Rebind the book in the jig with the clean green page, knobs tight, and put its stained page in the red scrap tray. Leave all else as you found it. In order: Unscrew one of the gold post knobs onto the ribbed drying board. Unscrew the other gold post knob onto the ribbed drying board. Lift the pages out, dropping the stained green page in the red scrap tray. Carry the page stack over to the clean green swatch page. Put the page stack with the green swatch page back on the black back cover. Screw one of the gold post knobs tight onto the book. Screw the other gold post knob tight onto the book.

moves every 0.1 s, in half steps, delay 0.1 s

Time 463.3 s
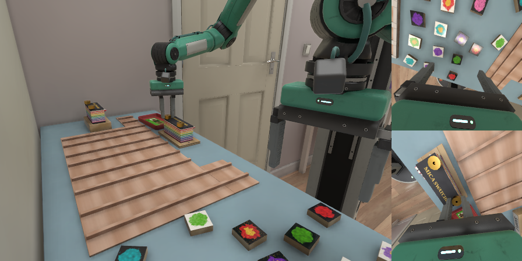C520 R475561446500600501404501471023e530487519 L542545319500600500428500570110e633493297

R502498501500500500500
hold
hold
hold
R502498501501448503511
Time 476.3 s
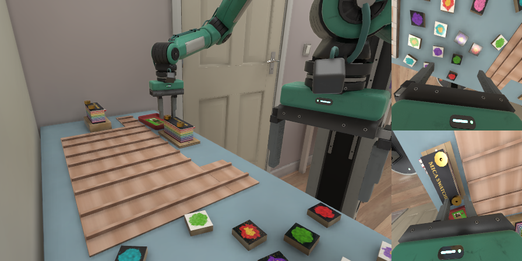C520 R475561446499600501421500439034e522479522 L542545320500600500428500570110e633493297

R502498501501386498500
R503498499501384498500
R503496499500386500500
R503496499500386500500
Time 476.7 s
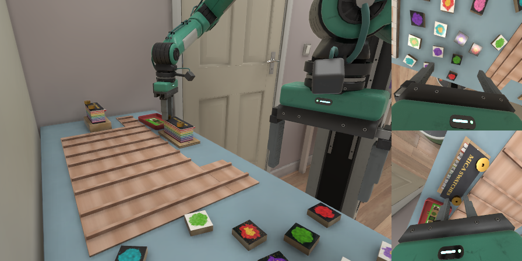C520 R475561447499600500496500400034e509466524 L542545319500600500428500570110e633493297

R503496499501386498500
R502496501500384500500
R502498501500384500500
R504498500500384500500
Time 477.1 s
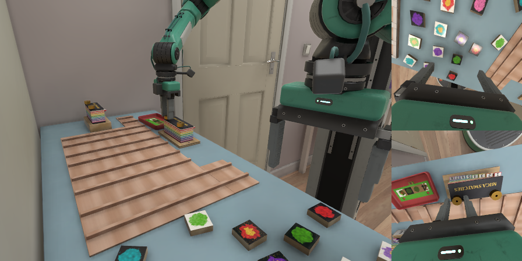C520 R475561447500600500574500433034e500456522 L542545319500600500428500570110e633493297

R503496499500386500500
R503496499502384501500
R502498501502384501500
R504498502500386500500
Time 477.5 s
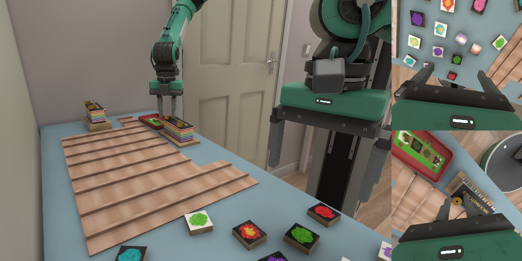C520 R475561447500600500599500513034e494451520 L542545319500600500428500570110e633493297

R504496502500384500500
R504496500502384501500
R503498499502384501500
R502498501500384500500
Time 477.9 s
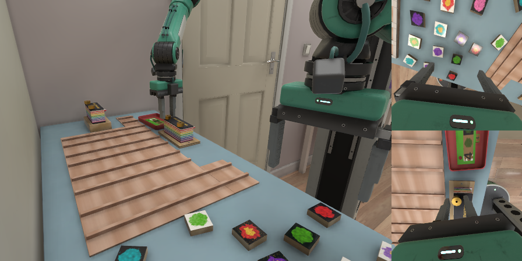C520 R476561447500600500554500584034e491448518 L542545319500600500428500570110e633493297

R502498501500384500500
R502496501502384501500
R502496501502384501500
R502498501500384500500
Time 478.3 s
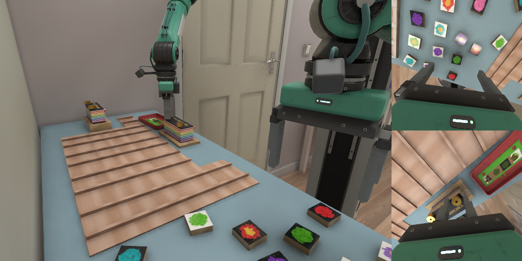C520 R476560447500600500470500595034e489446517 L542545319500600500428500570110e633493297

R504498500500394500500
R504498500500434500500
R504498502500474500500
hold
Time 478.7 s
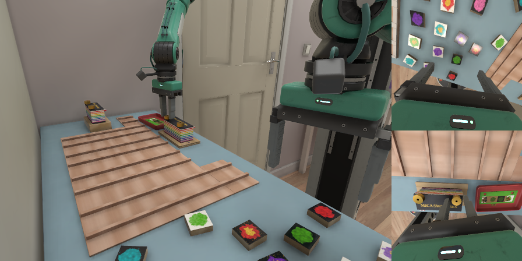C520 R476561447501600500426500568034e489445517 L542545319500600500428500570110e633493297

hold
R503498499500550500486
R503498499500598500500
R503498499500616500500
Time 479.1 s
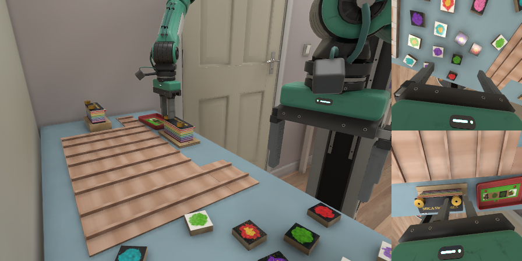C520 R476560447501600500455500589022e489446517 L542545319500600500428500570110e633493297

R502498501500616500500
R502498501499614502500e512514507
R502498501499616502500
R502498501499616502500
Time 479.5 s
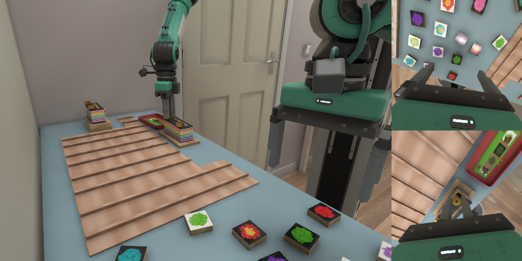C520 R476560447500600500539500592022e491448518 L542545319500600500428500570110e633492297

R500498500498618499500
R500498500498618499500
R500498500499614502500
R502498501499614502500
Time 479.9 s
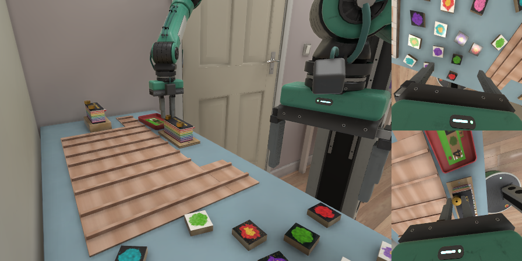C520 R476561447501600499596500529022e494450520 L542545319500600500428500570110e633493297

R500498500499614502500
R500498500500616500500e522528509
R502498501500618500500
R502500501499616502500
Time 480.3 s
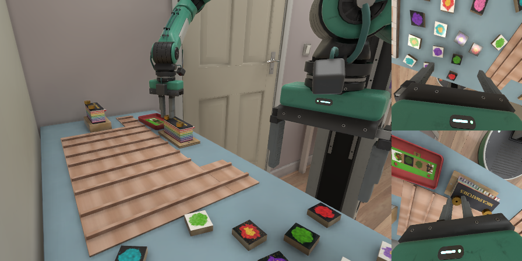C520 R475561447500600500584499446022e498455522 L542545319500600500428500570110e633493297

R502500501499616502500
R502500501499616502500
R502500501500616500500
R502500501500616500500
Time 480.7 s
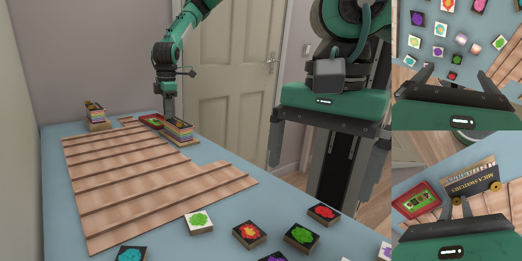C520 R475561447500600500512500401022e505462523 L542545319500600500428500570110e633493297

R502500501499618502500
R502500501499616502500
R502500501497614501500
R503500499499616502500
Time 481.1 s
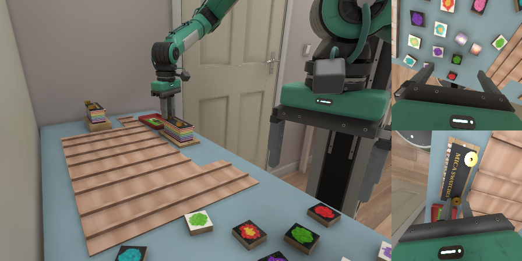C520 R475560447500600500432501427022e518475524 L542545319500600500428500570110e633493297

R503500499499608502500
R503500499499568502500
hold
hold
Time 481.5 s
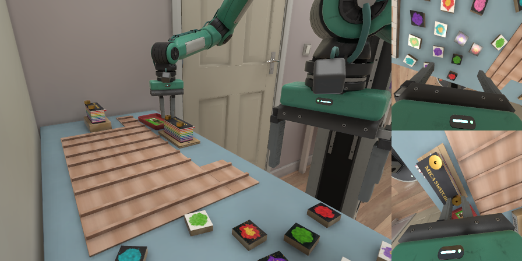C520 R475561446500600501404500471022e527484521 L542545319500600500428500570110e633493297

R502500501
R502500501500492500512
R502500501500452500500
R501498498500410500500
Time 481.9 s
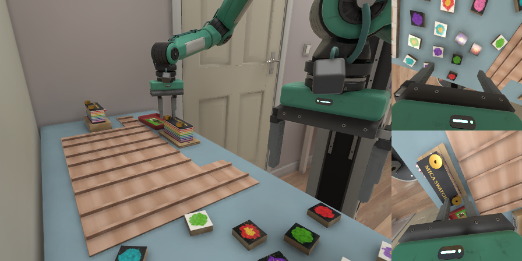C520 R475561447500600501410500456034e524482522 L542545319500600500428500570110e633493297

R501496498500392500500
R503496499500386500500e433434510
R503498499500388500500
R503496499500386500500
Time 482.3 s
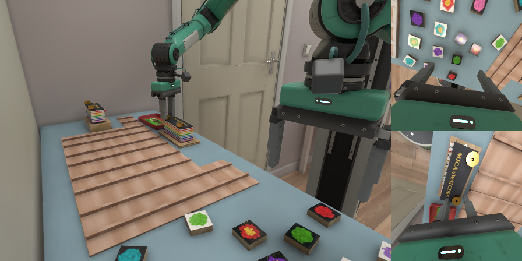C520 R475561446499600501472500404034e511468524 L542545319500600500428500570110e633493297

R502496501500386500500
R504498502501388498500
R504498502501388498500
R503496499500386500500
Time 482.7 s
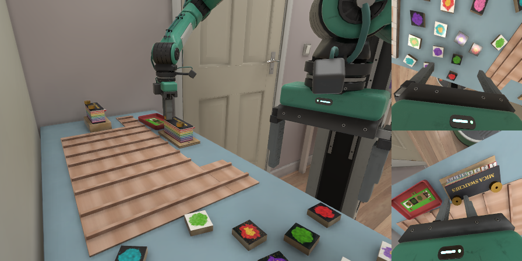C520 R475561447500600500555500416034e501458522 L542545319500600500428500570110e633493297

R503496499500388500500
R503498499500386500500
R502498501500386500500
R504498502502388501500
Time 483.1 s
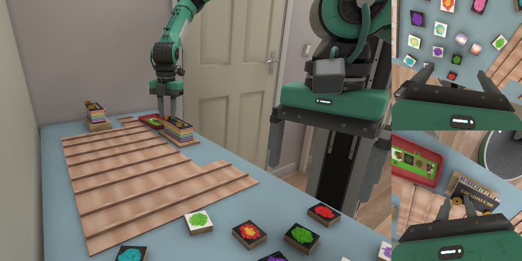C520 R475561447500600499599500487034e495452520 L542545319500600500428500570110e633493297

R504498502502388501500
R503498499500388500500
R503496499500388500500
R502496501500386500500
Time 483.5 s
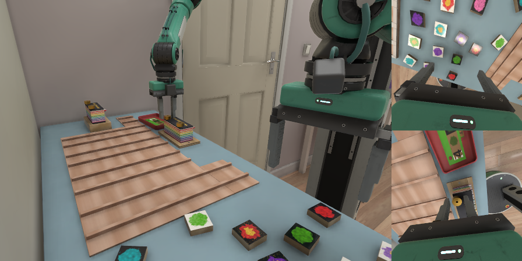C520 R475561447500600499576500565034e492449519 L542545319500600500428500570110e633493297

R504498502502386501500
R504498502502386501500
R503498499500388500500
R502498501500394500500
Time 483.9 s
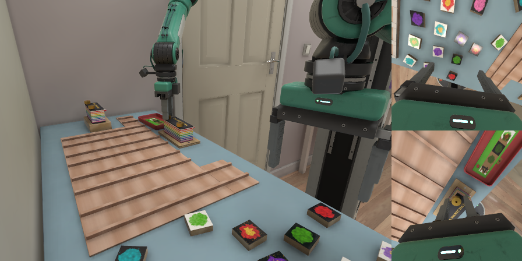C520 R476561447501600500499500600034e490447517 L542545319500600500428500570110e633493297

R502498501500436500500
R503496499500476500500
hold
hold
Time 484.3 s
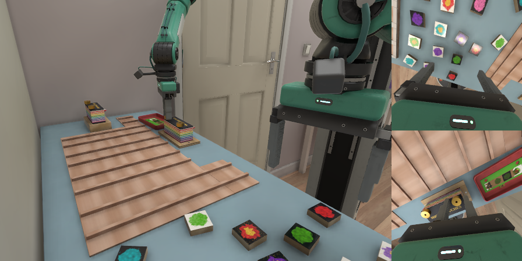C520 R476561447501600500471500596034e489446517 L542545319500600500428500570110e633493297

R504498502500500500482
hold
hold
hold
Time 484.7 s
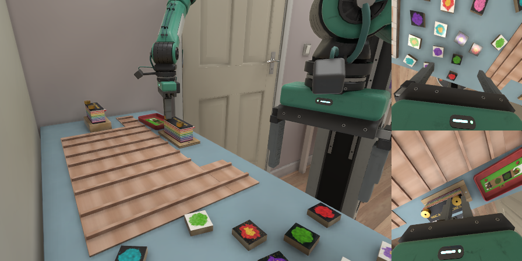C520 R476561447501600500470500596022e489446517 L542545319500600500428500570110e633493297

R502498501500508500500
R502500501500548500494
R502500501499590502500
R502500501499610502500
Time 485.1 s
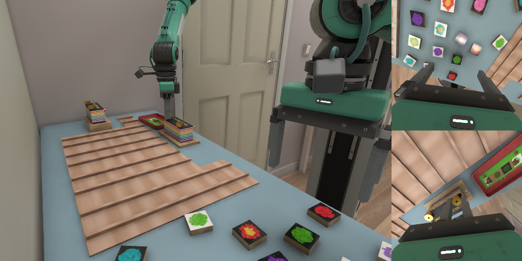C520 R476561447501600500504500600022e490447517 L542545319500600500428500570110e633493297

R502500501499614502500
R502500501497614501500e515518506
R502500501497614501500
R500502500499614502500
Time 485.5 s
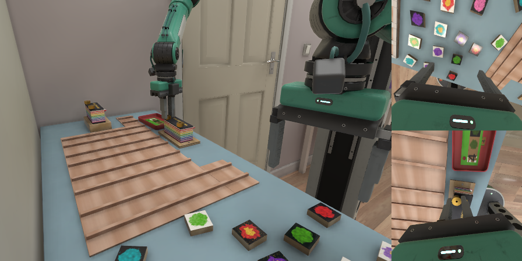C520 R476561447501600500577500563022e492449519 L542545319500600500428500570110e633492297

R500502500500614500500
R500502500499614502500
R500500500499616502500
R502500501499614502500
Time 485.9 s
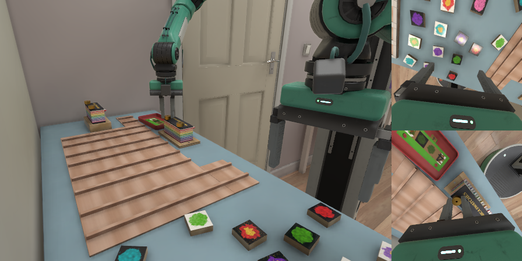C520 R476561447501600500599499483022e495452520 L542545319500600500428500570110e633493297

R502500501499614502500
R500500500499616502500
R500502500499614502500
R500502500499614502500e539544509
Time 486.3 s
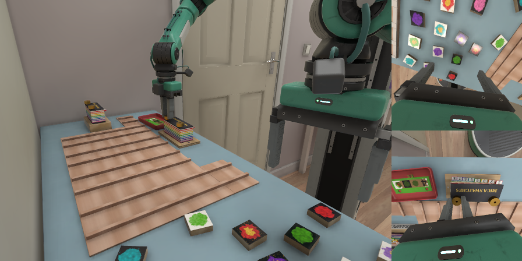C520 R476561447500600500554500416022e500457522 L542545319500600500428500570110e633493297

R502502501499616502500
R502502501499616502500
R502502501499612502500
R502502501499596502500
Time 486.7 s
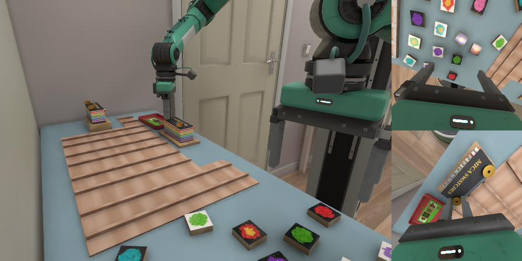C520 R476561446500600500473500404022e510467524 L542545319500600500428500570110e633493297

R502502501499578502500
R502502501499562502500
R502502501499544502500
R502502501500528500500
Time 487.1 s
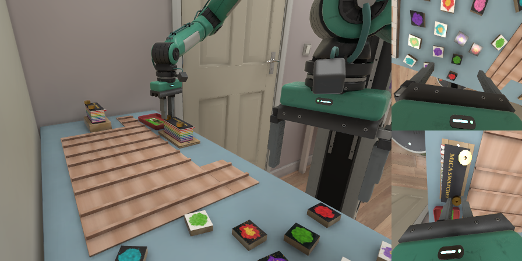C520 R476561446500600500434500425023e517474524 L542545319500600500428500570110e633493297

hold
hold
R502498501500500500500
hold
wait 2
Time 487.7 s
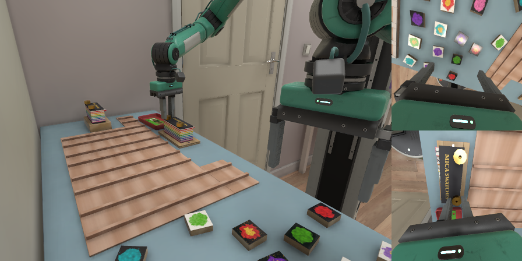C520 R475561446500600500432500427022e518475523 L542545319500600500428500570110e633493297

R502498501500500500524
hold
hold
hold
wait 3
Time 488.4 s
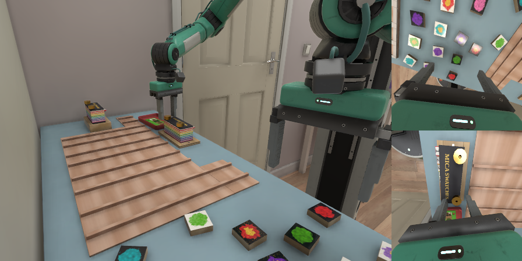C520 R475561447500600500431501427046e518475523 L542545320500600500428500570110e633493297

R503486499499504502500
R504470500
R512446507
R524426516
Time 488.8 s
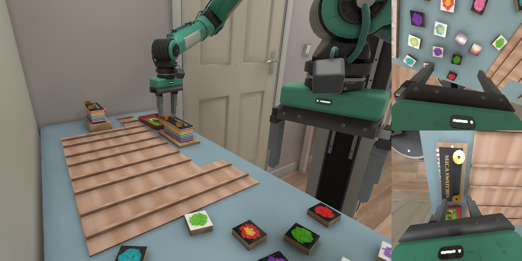C520 R476555447500600500430500428046e518472526 L542545319500600500428500570110e633493297

R541426527
R557440536
R552456532
R536472523
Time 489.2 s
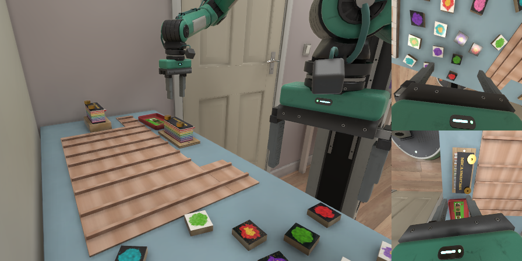C520 R486542453500600500430500428046e523461535 L542545320500600500428500570110e633493297

R519486512
hold
hold
hold
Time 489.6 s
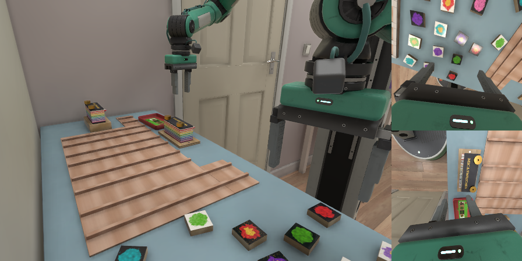C520 R488540455500600500430500428046e525460536 L542545319500600500428500570110e633493297

hold
hold
hold
hold
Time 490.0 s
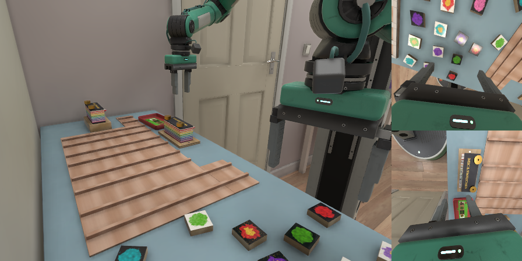C520 R488540455500600500430500428046e525460536 L542545319500600500428500570110e633493297

hold
hold
hold
hold
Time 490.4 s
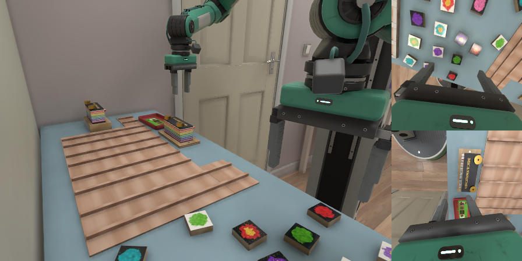C520 R488540455500600500430500428046e525460536 L542545319500600500428500570110e633493297

hold
hold
hold
hold
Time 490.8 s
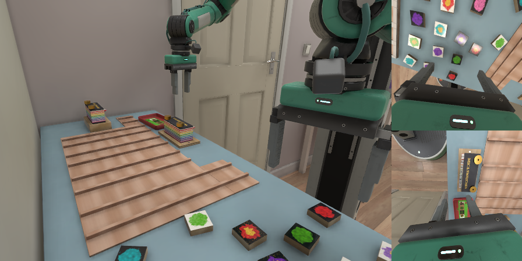C520 R488540455500600500430500428046e525460536 L542545319500600500428500570110e633493297

done
